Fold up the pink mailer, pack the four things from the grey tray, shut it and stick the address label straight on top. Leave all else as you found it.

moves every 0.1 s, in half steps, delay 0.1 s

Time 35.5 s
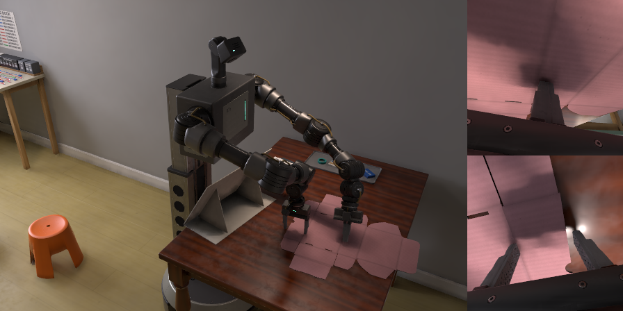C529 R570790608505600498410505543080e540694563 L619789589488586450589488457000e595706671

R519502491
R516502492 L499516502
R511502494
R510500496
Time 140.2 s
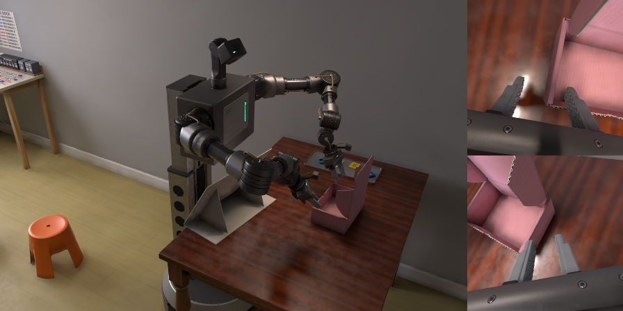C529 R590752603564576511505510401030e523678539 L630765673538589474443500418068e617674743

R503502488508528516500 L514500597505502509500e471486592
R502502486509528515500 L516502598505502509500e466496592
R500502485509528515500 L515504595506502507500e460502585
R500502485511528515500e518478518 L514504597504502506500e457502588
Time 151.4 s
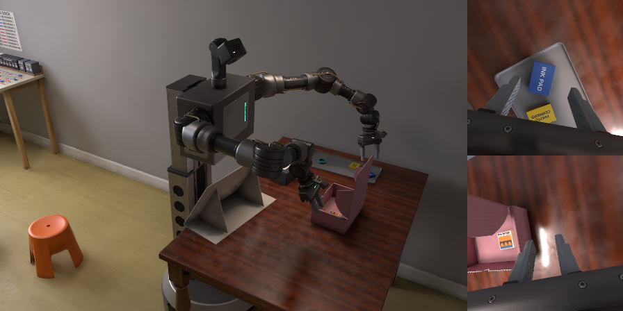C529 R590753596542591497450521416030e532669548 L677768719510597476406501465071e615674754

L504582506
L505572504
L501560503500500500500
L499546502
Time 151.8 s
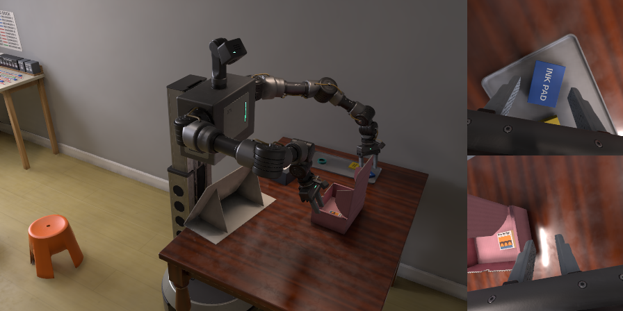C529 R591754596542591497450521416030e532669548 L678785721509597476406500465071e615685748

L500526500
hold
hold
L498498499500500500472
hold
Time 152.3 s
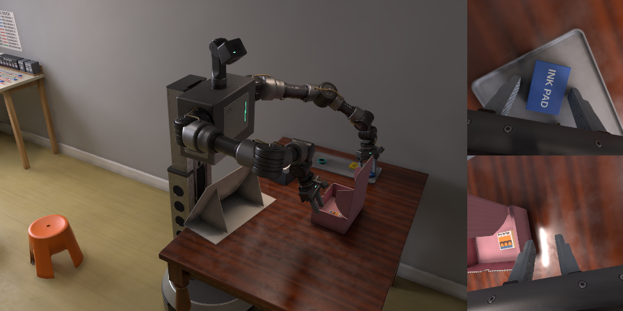C529 R591753596542591497450521416030e532669548 L678789721509597476406500466071e615690746

hold
hold
hold
L499500502
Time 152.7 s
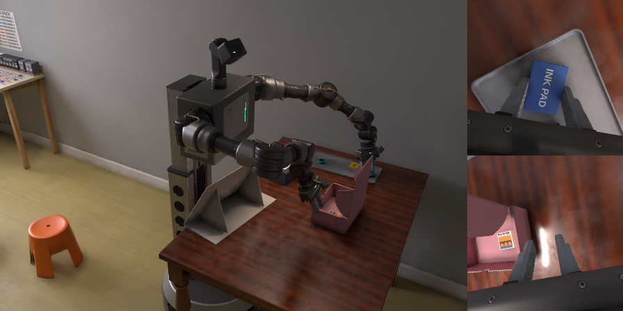C529 R590753596542591497450521416030e532669548 L678789720509597476406500466047e615690746

L499492502
L500456500
L501424498
L498440499
L497478501
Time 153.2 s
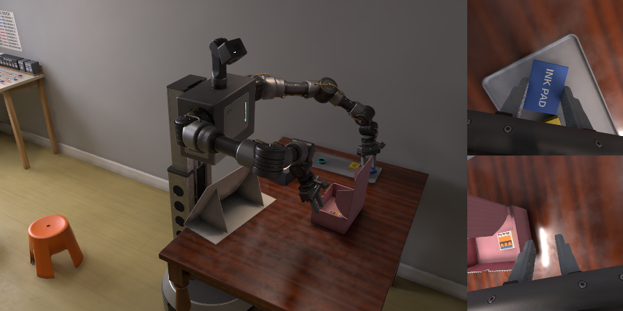C529 R591754596542591497450521416030e532669548 L678781720509597476406500465047e615684749

L500498500
hold
hold
hold
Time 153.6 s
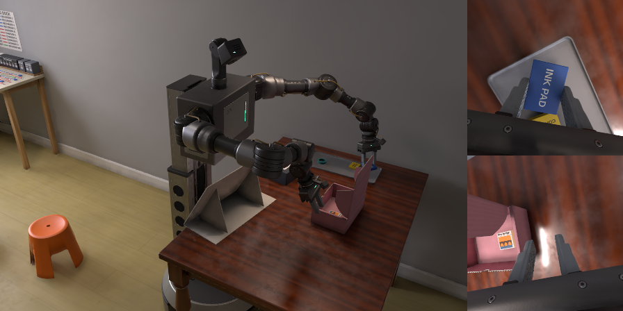C529 R591754596542591497450521416030e532669548 L678778721509597476406500466047e615682750

L498498499
L499498497
hold
hold
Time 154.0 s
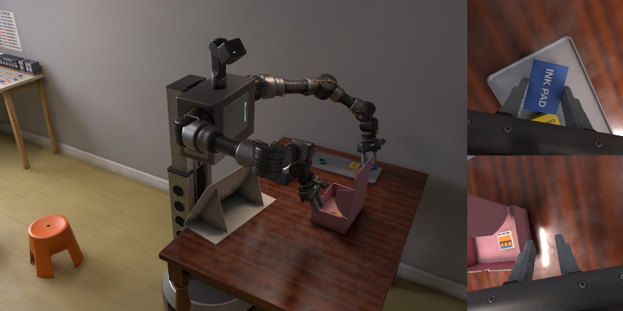C529 R590753596542591497450521416030e532669548 L677778720509597476406500466047e615682750

hold
L492458492500500500505
L482422482500498500500
L456432460500488500500
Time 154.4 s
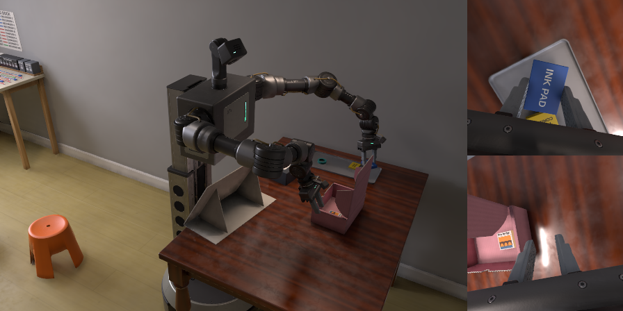C529 R591754596542591497450521416030e532669548 L677772719509597476406500465047e615679752

L433464438500480500500
L425484426500478500500e489484526
L426492424499478502500e497488507
L426494424499480502500
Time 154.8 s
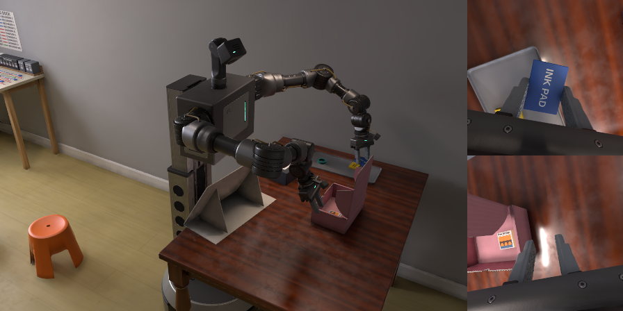C529 R590753596542591497450521416030e532669548 L662765706513597478412501452047e612672760

L425494426499480502500
L425494426500478500500
L428496423500478500500
L434496414499478502500
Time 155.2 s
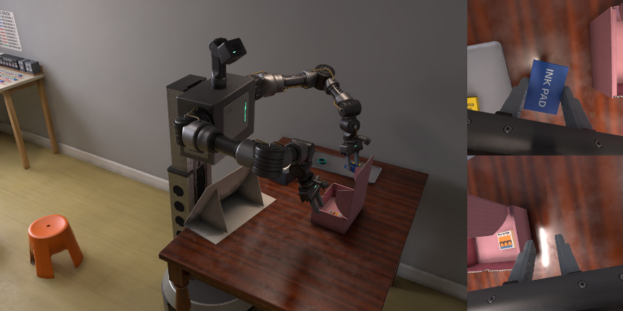C529 R590753596542591497450521416030e532669548 L646764690517597480421501439047e613672757

L444500410499478502500e521496422
L451502404500478500500
L458502403500480500500
L461502401500480500500
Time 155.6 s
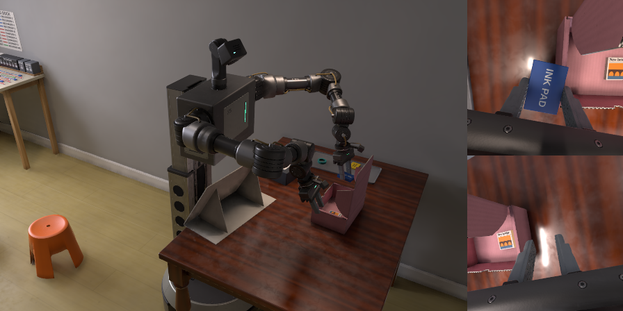C529 R591754595542591497450521416030e532670548 L634764670519597483432500426047e618672741

L462508404500480500500
L471530419500482500500
L481558440500486500500
L495584465e493552449
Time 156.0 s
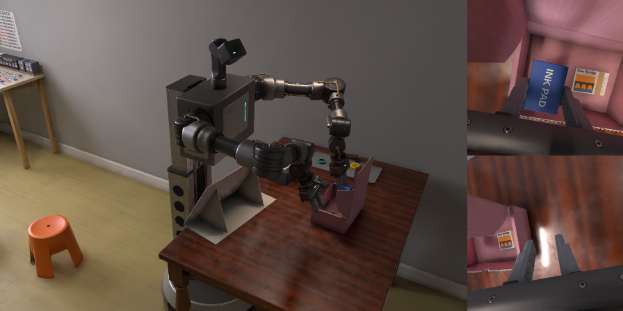C529 R590753595542591497450521416030e532669548 L627769651521597486443501418047e619675718

L505594487
L505584498
L501562503
L501534503
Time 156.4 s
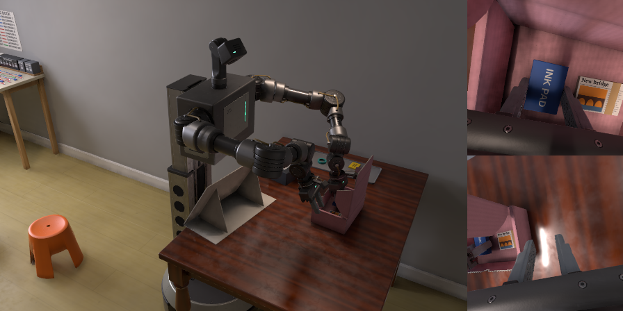C529 R591754596542591497450521416030e532669548 L627787648521597486445500417047e617687710

L501510503500500500514
L499502502500500500512
hold
hold
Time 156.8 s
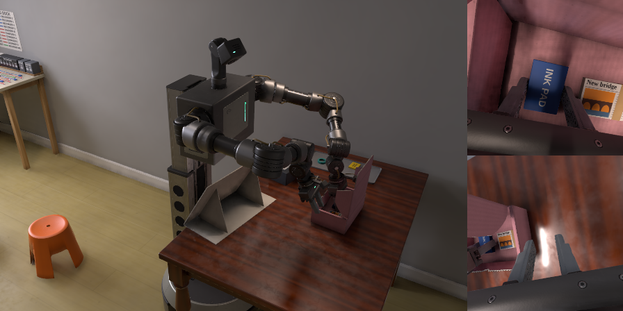C529 R590753595542591497450521416030e532669548 L627789648522597486445500417058e617690710

hold
L500498500
hold
hold
hold
hold
L500500500
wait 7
L493458506
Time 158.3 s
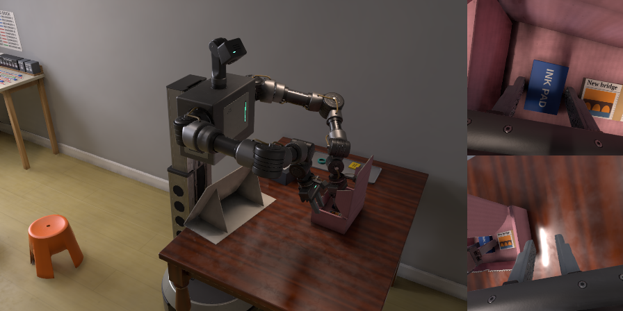C529 R590753596542591497450521416030e532669548 L627790648522597486445500417059e617690710

L485416511
L484398513
L486402518500498500509
L500428532500486500500
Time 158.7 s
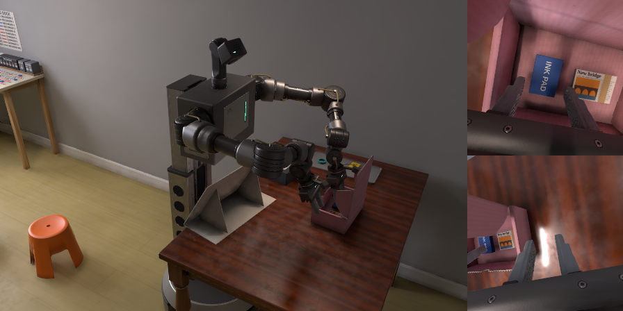C529 R591753596542591497450521416030e532669548 L625775650522597486445500417059e618681714

L515460552502476501500e504466536
L527484565502468501500
L535496573500464500500
L536502575500464500500
